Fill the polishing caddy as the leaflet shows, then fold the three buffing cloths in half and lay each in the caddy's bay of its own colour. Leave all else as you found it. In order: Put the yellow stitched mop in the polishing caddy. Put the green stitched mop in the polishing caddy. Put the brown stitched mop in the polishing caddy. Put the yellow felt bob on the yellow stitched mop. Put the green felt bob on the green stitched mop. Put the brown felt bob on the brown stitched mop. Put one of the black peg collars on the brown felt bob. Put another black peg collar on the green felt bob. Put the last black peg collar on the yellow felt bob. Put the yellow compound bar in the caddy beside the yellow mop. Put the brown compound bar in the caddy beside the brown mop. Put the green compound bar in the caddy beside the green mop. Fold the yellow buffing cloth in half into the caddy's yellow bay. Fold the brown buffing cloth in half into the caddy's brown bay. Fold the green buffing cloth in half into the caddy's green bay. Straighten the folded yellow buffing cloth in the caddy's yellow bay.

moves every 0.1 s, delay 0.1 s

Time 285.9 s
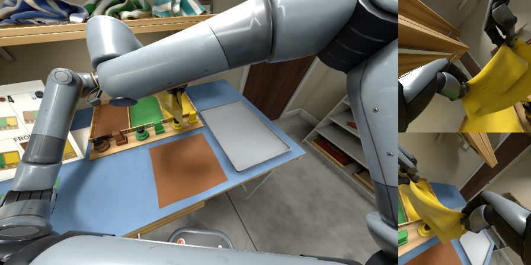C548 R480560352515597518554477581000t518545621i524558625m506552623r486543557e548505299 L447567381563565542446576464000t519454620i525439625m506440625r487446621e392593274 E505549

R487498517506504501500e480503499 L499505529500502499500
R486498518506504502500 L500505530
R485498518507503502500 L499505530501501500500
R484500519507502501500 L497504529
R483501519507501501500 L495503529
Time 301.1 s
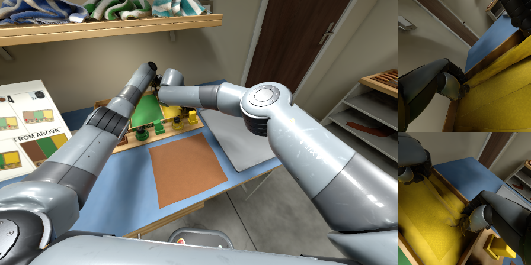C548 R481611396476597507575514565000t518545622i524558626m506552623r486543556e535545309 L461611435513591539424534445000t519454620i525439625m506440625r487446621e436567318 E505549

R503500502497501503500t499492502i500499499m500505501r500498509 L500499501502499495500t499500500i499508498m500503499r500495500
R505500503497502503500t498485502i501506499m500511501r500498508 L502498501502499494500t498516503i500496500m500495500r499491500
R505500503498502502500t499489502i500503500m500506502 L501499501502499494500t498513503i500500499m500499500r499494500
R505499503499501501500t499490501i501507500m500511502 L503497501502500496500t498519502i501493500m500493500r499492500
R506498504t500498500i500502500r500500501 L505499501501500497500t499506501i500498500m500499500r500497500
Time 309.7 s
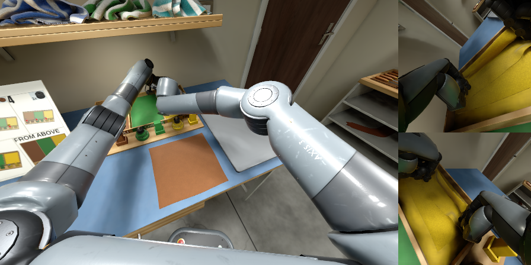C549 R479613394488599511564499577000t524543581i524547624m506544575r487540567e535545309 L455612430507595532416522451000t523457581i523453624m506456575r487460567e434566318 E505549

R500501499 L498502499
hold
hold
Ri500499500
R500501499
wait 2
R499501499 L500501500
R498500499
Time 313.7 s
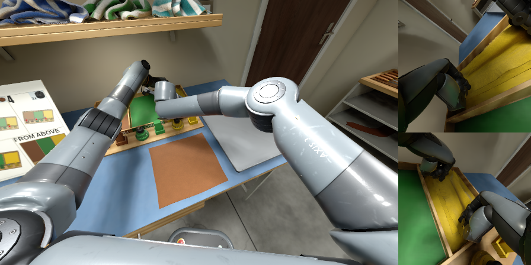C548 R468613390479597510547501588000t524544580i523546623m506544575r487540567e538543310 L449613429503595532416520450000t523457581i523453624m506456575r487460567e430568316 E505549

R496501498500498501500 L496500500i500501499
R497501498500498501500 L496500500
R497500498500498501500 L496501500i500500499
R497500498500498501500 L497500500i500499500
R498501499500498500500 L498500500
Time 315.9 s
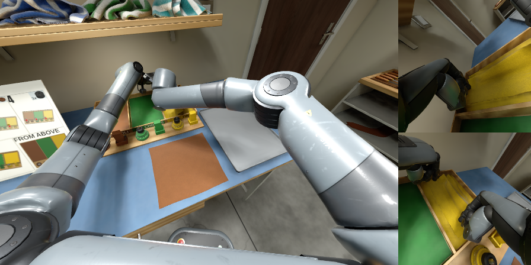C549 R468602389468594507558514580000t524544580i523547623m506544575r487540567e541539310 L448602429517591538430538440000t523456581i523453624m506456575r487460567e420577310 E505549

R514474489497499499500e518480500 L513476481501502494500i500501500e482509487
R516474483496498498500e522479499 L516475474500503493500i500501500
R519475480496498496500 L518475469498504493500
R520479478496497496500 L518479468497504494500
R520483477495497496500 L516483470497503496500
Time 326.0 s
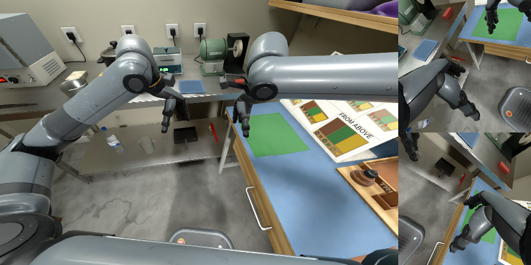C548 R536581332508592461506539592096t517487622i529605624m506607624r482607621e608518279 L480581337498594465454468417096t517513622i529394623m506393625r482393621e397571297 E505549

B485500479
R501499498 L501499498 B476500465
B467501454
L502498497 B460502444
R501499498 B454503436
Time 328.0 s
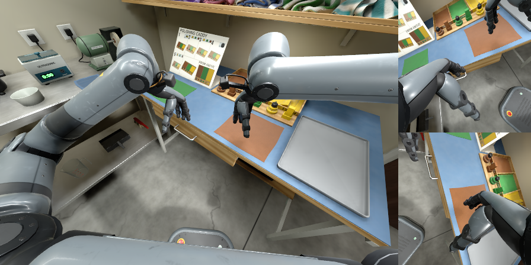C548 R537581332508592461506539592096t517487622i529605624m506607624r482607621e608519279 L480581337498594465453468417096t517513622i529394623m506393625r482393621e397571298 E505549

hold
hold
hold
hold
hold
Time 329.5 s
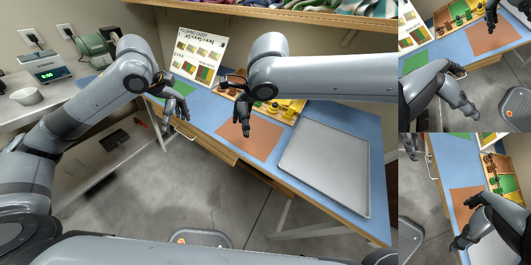C548 R536581332508592461506539592096t517487622i529605624m506607624r482607621e608518279 L479581337498594465453468418096t517513622i529394623m506393625r482393621e397571297 E505549

hold
hold
hold
hold
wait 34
R501500500501499501500 L501500500501498501500t500499500
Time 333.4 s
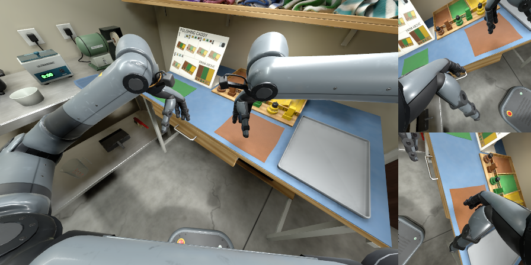C548 R536581332508592461506539592096t517487622i529605624m506607624r482607621e608518279 L479581337498594465453468418096t517513622i529394623m506393625r482393621e397571297 E505549

R501500501501497501500t500501501i500501500m500499500r500498500 L502500500502496501500r500501500
R503500502502495502500i500501500 L503500500503495502500t500495502i500502501m500501500
R504500504503493503500t500503501i500499500m500497500r500497500 L504500501504492502500t500498501m500503500r500503500
R506500506503492504500 L507501502505490503500i500502501r500502500
R507501507503491504500t500503501i500498501m500497500r500498500 L509501502506490503500t500499501i500502501m500503500r500503500
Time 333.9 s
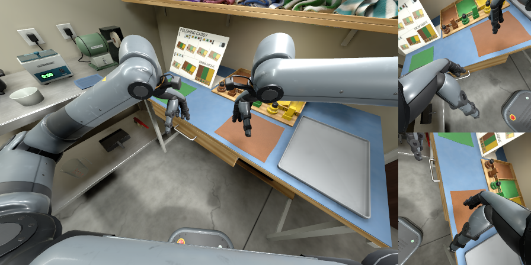C548 R538581334507593465494535593096t517489623i529601625m506604624r482604621e611520276 L481581338498596471465472410096t517510623i529397624m506396625r482396621e398569299 E505549

R509502509504491504500t500505502m500499501 L511502502505490503500e505490508
R510502511504491504500t500502500i500500499m500497500r500498500 L512503501505489503500i500503501m500502500r500502500e504484509
R511502513504491504500t500504501i500498500m500498500 L514502502505489503500t500496501i500501500m500501500e510487512
R511503514504491504500t500501500i500499500m500499500 L515503502505489503500t500490502i500504501m500503500r500503500e512488513
R512504515503491504500i500499500m500498500r500498500 L516504502504489502500t499497501i500500499m500500499r500502500e513484513
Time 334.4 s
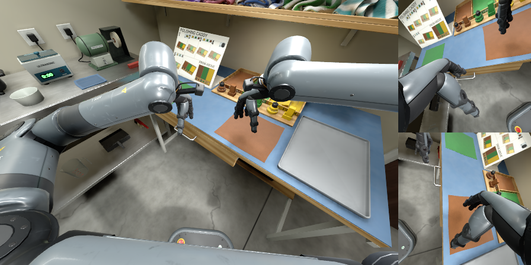C548 R543582340506596472478528593090t517494624i528600625m506601625r482602621e615522272 L488582339498598479484479404091t517507624i528401626m506398625r482398621e401565303 E505549

R514504515503491504500t500501500i500498500m500497500r500498500 L518504502504489502500t499492502i500501500m500502500r500503500e514482514
R514504515504491503500t500503501m500499500r500497500 L519504502504489502500t500502499i501495498m500502500e518483515
R514504516504491503500t500510501i500495501m500498500r500497500 L520505502503489502500t500501499i500497498m500504500r500503500e521484515
R515505517504491504500t499500500i500499500m500499500r500497500 L521505503503489502500i500496498e524484515
R515506518504491504500t500507501i500496501m500497500r500497500 L522506503503489502500t500500499i500497498m500503500r500502500e524481514
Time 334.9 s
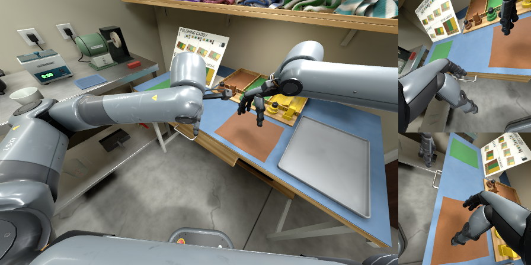C548 R551585350504598480458519589080t517501625i528596625m506599625r483598621e618526268 L499585341497599486507487401083t517503624i528406627m506402624r483403621e413554312 E505549

R517507519504491503500t500496499i500501499m500498500e502505499 L526507502503488501500i500497498e528480514
R519508521504491502500t500503500i500499500r500498500e501502500 L530509501503488500500t500498500i500496498m500503500r500502500e533478513
R523511524505490501500t500514501i500492501m500495500e500507505 L537512501502489499500t500497500i501493498m500501500r500502500e538475512
R525514526506490501500t500500499i500498500m500496500r500498500 L542514501502489498500t500487501i500499499m500504500r500503500e544474510
R525517527507490500500t500501500i500499500m500498500r500498500 L544516502503488497500t500498500i500496498m500502500e547486508
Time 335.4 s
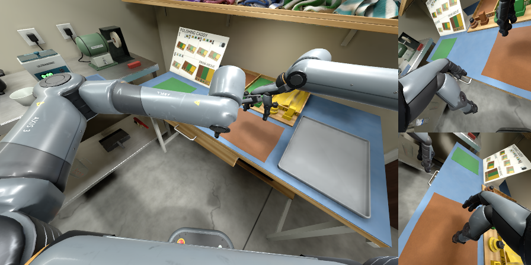C548 R561590361503599488443511582070t517507625i528591626m506595625r483595621e618528269 L515590342499600490527491404079t517500624i528405627m506405624r483405621e427544318 E505549

R523517526507490500500t500508500i500495500m500496500r500498500 L544517502503488497500i500500498m500502500r500502500e550489504
R519517522505490501500t500495499i500503499m500499500 L539517502503488499500t500502499i500496498e549494501
R515515518504490501500t500504500i500498500m500497500 L534515502503488500500t500491500i500497499m500503500e545503499
R513514516503488502500t500492498i500503499m500501500 L531515503503487501500t500501500i500497499m500501500e546498495
R510514515502486502500t500501500i500498500m500499500 L529515504503485502500i500502499e547495491
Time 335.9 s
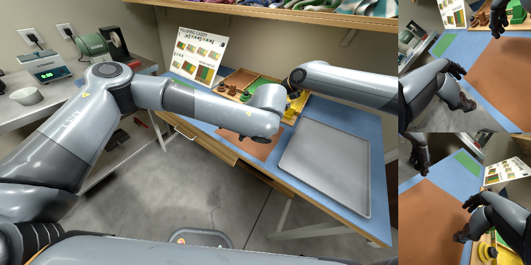C548 R573600374502600499427502568068t517506625i528591625m506591625r483593621e616536276 L538600344502600497551497414071t517493624i528403626m506409624r483407621e459539319 E505549

R509515513502487502500t500495499i500502500m500501500 L526515504502486502500i500502499m500499500e543499489
R507515510502489502500i500501500m500501500 L521516503502488502500i500503499e537501488
R504518506501492501500 L513518502502492501500i500502500e526505491
R501519503 L506519500501496500500e515507495
R500518501500499500500 L501519500
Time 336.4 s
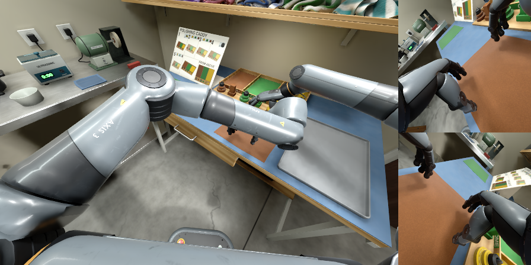C548 R576608379499600501416499554074t517502624i528592625m506592625r483593621e613542282 L547608346499600501566501425074t517499624i528407625m506408624r483407621e475539314 E505549

R500516500 L500516500
R500509500 L500510499
hold
hold
hold
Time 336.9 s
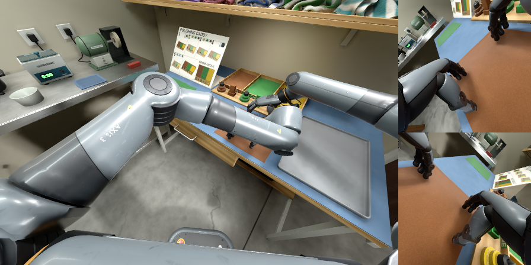C548 R576614379499600500416499554074t517501624i528592625m506592625r483593621e612546283 L547614345499600501566501425074t517499624i528407625m506408624r483407621e477542314 E505549

R500500500
hold
R501501500
R501501499 L500501500
R501502499 L500502500
R501502499 L500503500
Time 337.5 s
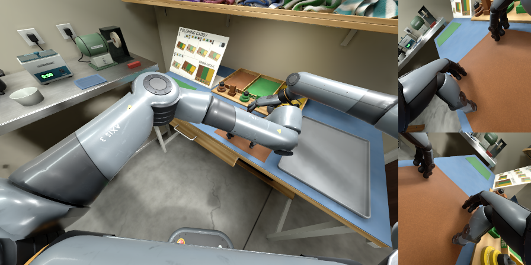C548 R576614379499600500416499554074t517501624i528592625m506592625r483593621e612546283 L547614345499600501566501425074t517499624i528407625m506408624r483407621e477542314 E505549

R500502499 L500503500
R500502499 L499503500
R501502499
L500502500500500500500
hold
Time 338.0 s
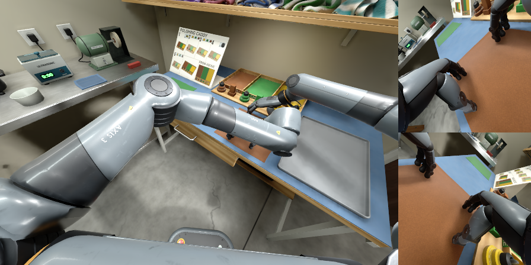C548 R577615378499600501416499554074t517501624i528592625m506592625r483593621e613546283 L547615346499600501566501425074t517499624i528408625m506408624r483407621e477543314 E505549

Lm500499501
hold
R500501501
R500502501 L499503500
R500503500
R500503500
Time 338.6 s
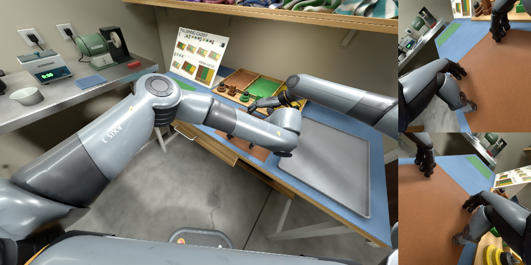C548 R577616379499600501416499554074t517501624i528592625m506592625r483593621e613547283 L547615346499600502566502425074t517499624i528408625m506408624r483407621e477543314 E505549

R499504500 Lm500498501
hold
R500504500
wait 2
Rm500501500
Lm500498500
L500503500500500500500m500497500
hold
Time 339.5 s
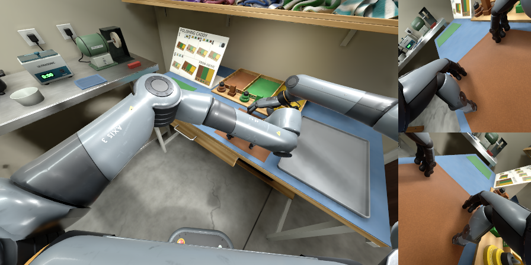C548 R577616379499600501416499554075t517501623i528592625m506592624r483593621e613547284 L547615346499600502566503425074t517499624i528408625m506408624r483407621e478543314 E505549

hold
L499503501500499500500
hold
Rm500502500
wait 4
R500504500500500500500 Lm500499501
hold
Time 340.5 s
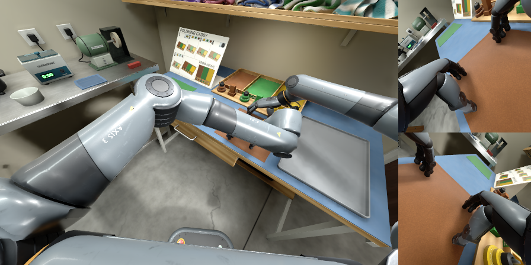C548 R577616379499600501416499554075t517501623i528592625m506593624r483593621e613547284 L547615346499600503566503425075t517499624i528408625m506407625r483407621e478543314 E505549

R500504500499500500500
L500504500
L500504500499500500500
Rm500501501
Lm500499500
R500504500499500499500
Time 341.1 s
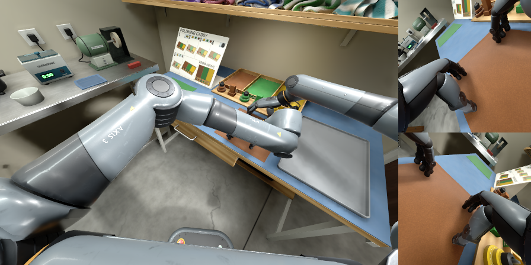C548 R577616379500600500416499554075t517501623i528592625m506593625r483593621e612547284 L547615346498600503566503425075t517499624i528408625m506407625r483407621e478543314 E505549

hold
Lm500499500
hold
Rt500502500i500499499m500498500r500498500 Lt500499500i500502500m500502500r500502500
Rt500505500i500499500m500499500r501494500 Lt500492500i500504500r501506500
Rt500514500i500494500m500496500 Lt501481500i499510501m500506500
Rt501521500i499490501m500493500r500495500 Lt501474499i499513500m500508500
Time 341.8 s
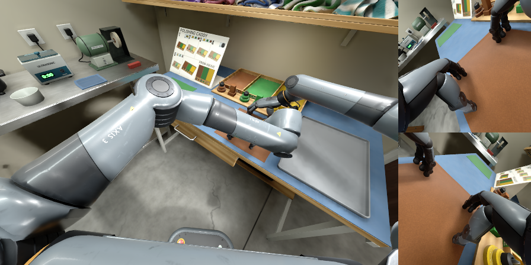C548 R577616379500600500416500554070t517504623i527590625m506592624r484588621e612547284 L547615346498600502566503425069t517495624i527412625m506407624r484412621e478543314 E505549

Rt501521499i499489500m500492500r500497500 Li499511500m500510500r500504500
Rt501516499m500491500r500495500 Lt501484498i499509499m500508499r501506500
Rt501509499i500494499m500493500r501493500 Li499507499m500508499r501511500
Rt500503500m500496500r500495500 Lt500497499i500505499m500505500r501507500
Rt500496500i500499500m500499500r500499500 Lt500507501i500499500m500500501r500501500
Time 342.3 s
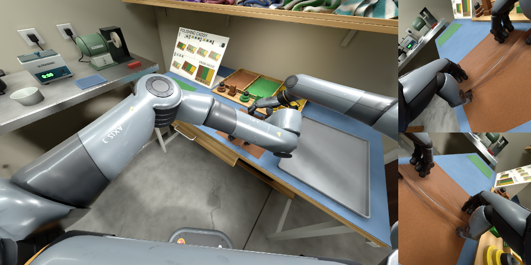C548 R577616379500600500416500554046t517520623i527581625m506584624r484581621e612546284 L547615346499600503566503425036t517474622i526422624m506420624r485421621e478543314 E505549

Rt500490500i500505500m500502500r500505500 Lt499516502i501493501m500494501r499493500
Rt500487500i501506500m500503500r499506500 Lt499518501i501492500m500493500r499491500
Rt500486500i501507500 Lt499519500i501491500m500493500
Rt499488500 Lt499518500r500497500
Rt499490500i501505500m500504501 Lt500516499i500499500
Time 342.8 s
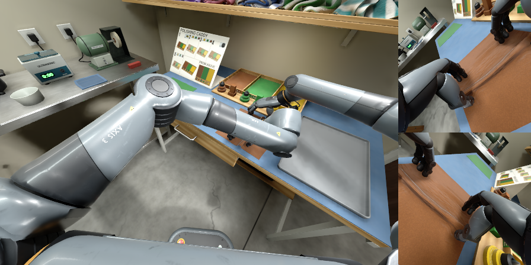C548 R577616379501600500416501554057t517510623i527583624m506584624r484586621e613546284 L547615346499600502566503425056t517486623i527414625m506415624r484414621e478543314 E505549

R501504500t499493500i501505500 Lt500513499
Ri500505500 Lt500510499
Rt500500501 Lt500503500i500502500r500502500
R499504501t501505500i500497500m500500501r500496500 Lt500487501i500506500m500503500r500505500
Rt501514500i499491500m500497500r501494500 Lt501475500i499512500m500506500
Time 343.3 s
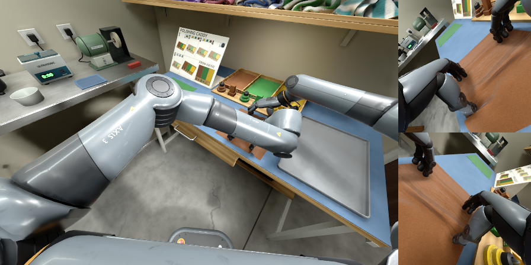C548 R577616379500600500416500554068t516502624i527588625m506586624r484586621e612547284 L547615346498600503566503425069t517499623i527414625m506413624r484415621e478543314 E505549

Rt501524499i499486500m500495500 Lt502467497i499516499m500509499
Rt502528497i499485499m500492499r500496500 Lt502475498i499512499r500504500
Rt501519498i499490499r500495500 Lt501486498i499508499m500508500r501508500
Rt501510498i500496499r500497500 Lt500499500i500504500m500504501r501506500
Rt500494501i500503501m500501501r500501500 L500503500t499509502i500498501m500499501r500500499
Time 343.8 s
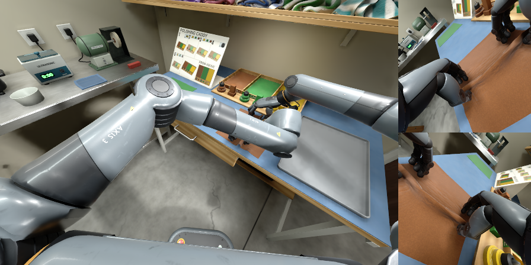C548 R576616379500600500416501554031t518528622i526573624m506577623r485577621e612547284 L547615346498600503566503425028t518470621i526427624m506424624r485424621e478543314 E505549

Rt499484502i501509501m500506501r499506500 Lt499517502i501491501m500493501r499493500
R502504499t499483502i501511501m500507501r499506500 L501503499t499518502i501489501m500492501r499492500
Rt499484501i501511501m500507501 Lt499518500i501489500m500492500
Rt499484500i501508500r500502500 Lt500516500i501492500m500494500r500497500
Rt499484500i501506500m500504501 Lt500514500i501495500m500495500
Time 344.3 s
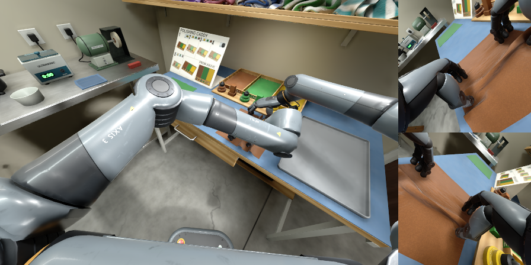C548 R577616379501600500416501554054t517513624i527583625m506583624r484584621e613546284 L548615346499600502566503425055t517488623i527416625m506416624r484416621e478543314 E505549

Rt500488499 Lt500510500i500496500
Rt500495500
Rt501507500i500497500m500499500r500496500 Lt500501500r500502500
Rt501522499i499489499m500495499 Lt500491500i500504500m500502500r500504500
Rt502535495i499481498m500491499 Lt501482499i499508500m500504500
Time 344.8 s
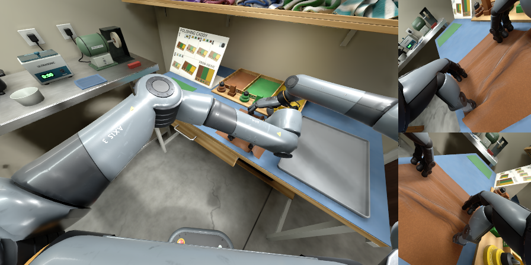C548 R577616379500600500416500554061t517507623i527584625m506585624r484581621e613547284 L547615346498600502566503425063t517494623i527414625m506414624r484417621e478543314 E505549

R500504501t503538493i498480498m500489499r500497500 Lt501475497i499512499m500507499
Rt502526495i499485498m500490499r501493500 Lt501479498r500503500
Rt500506499m500491500r501489500 Lt501489499i499508499m500506500r501506500
Rt499494503i500495500m500493500r501488500 L500503499t500499501i499507500m500505501r501508500
R504503498t499491503i500499500m500497500r501494500 L501503498t500503501i500505500r500505500
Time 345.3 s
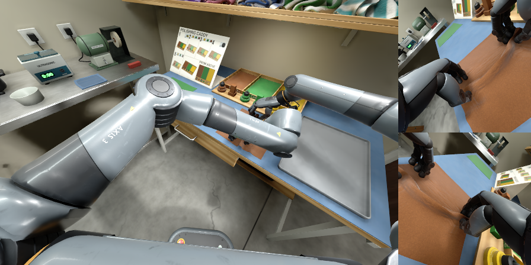C548 R576616379500600500416500554013t518538619i525565623m506572623r485570621e612547284 L547615346498600503566503425032t518472622i526423624m506423624r485425621e478543314 E505549

Rt499485504i501507502m500503501r500503500 Lt499508501i500500501m500499500r500499500
Rt499479503i501514502m500509501r499512500 Lt499514501i501494500m500496500r499493500
Rt499480502i501515501m500511501r499512500 Lt499515501i501492500m500496500r499492500
Rt499481501i501516501m500510501r499509500 Lt500514501i501493500m500496500
Rt499484500i501513500m500507500 Lt500514501i500495500
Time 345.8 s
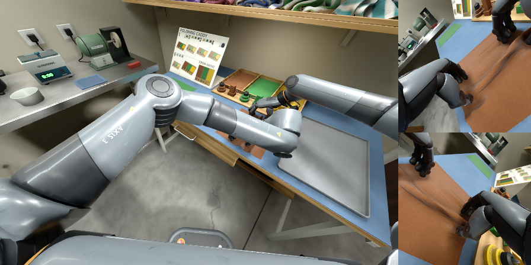C548 R577616379500600500416500554045t517518623i526578625m506580624r484580621e612547284 L547615346498600503566503425045t517481623i527419624m506419624r484419621e478543314 E505549

R499504500t499486500i501509500m500506501 Lt500514500i500498500
R500505500t500489500i501506500 L501504499t499514500i500501500
Li500501500
Rt501503500i500502500m500502500r500499500 Lt499510500m500501500
Rt501515500i500494500m500498500r500496500
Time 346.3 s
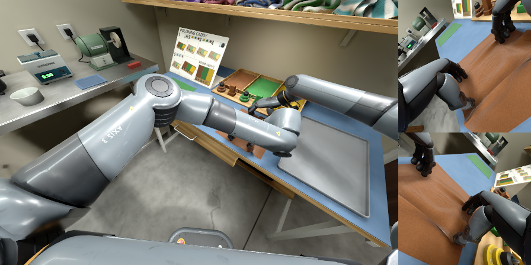C548 R577616379500600500416500554063t516504623i527584625m506583624r484582621e613547284 L547615346499600502566503425055t517489623i527418625m506418624r484418621e478543314 E505549

Rt502527497i499487499m500494499 Li500501500
Rt502536494i499481498m500491499
Rt502528495m500491499r500496500 Lm500500501
Rt501510498m500492499r501492500
R503504498t499497501m500494500r501490500 L502503498m500499501
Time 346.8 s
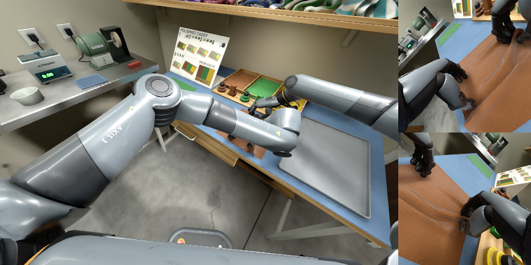C548 R576616379500600500416500554017t518539619i526571624m506574623r485576621e613547284 L547615346499600502566503425055t517491623i527419624m506419624r484418621e478543314 E505549

Rt499493503i500496500r501491500 Lt500505501m500498501
R503503499t499492503m500498501r501494500 Lt500505500
Rt499494502i500498501r500496500 Lt500504500
Rt500495501m500499501r500497500 Lt500505500i500501500m500501500r500501500
Rr500497500 Lt500496500i500504500m500503499r501506500
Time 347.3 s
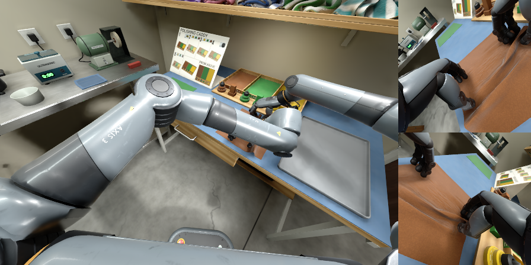C548 R576616379500600500416500554022t517530622i526569624m506569624r486565621e613547284 L547615346499600502566503425055t517490624i527419624m506418625r484418621e478543314 E505549

Lt501490499i499507500m500505499r501507500
Rt499494501i500503500m500503500r499508500 L501504499t501490499
Rt499489501i501509500m500509500r499510500 Lt501491499i500505500m500504500r500505500
R501505500t500485501i501515499m500514500r499515500 Lt501492499i499507499m500504500r500505500
Rt500484500i502516499r499512500 Lt500493499m500504500r500505500
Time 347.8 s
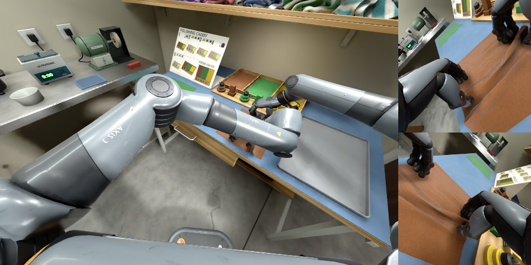C548 R577616379500600500416500554037t517522623i526575624m506576624r485573621e612547284 L547615346498600503566503425041t517482623i526423625m506425624r485428621e478543314 E505549

Rt500484500i501514499m500509500r499509499 L500504500t500496500m500503500r500504500
Rt500485500i500505500m500506500 Lt500498500i500504500m500503500r500503500
R501504500t500487500i500497501r500502500 Lt500499500r500503500
Ri499495501m500504501
Ri500495501m500504501 Lt500500501r500502500
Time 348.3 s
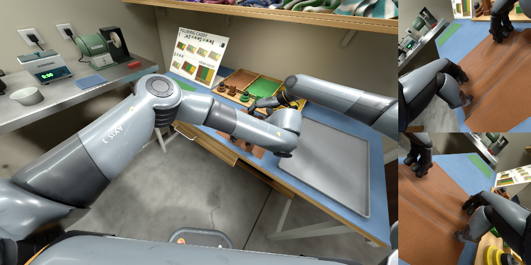C548 R576616379501600500416501554062t517506623i527586624m506583624r484582621e612547284 L547615346499600502566503425036t517481623i526429624m506427624r486433621e478543314 E505549

Ri500495500 Lm500502500
Rt500503500i499494500m500503501
Rt500507500 Li500501500m500502500r500502500
Rt500508500i499494500
hold
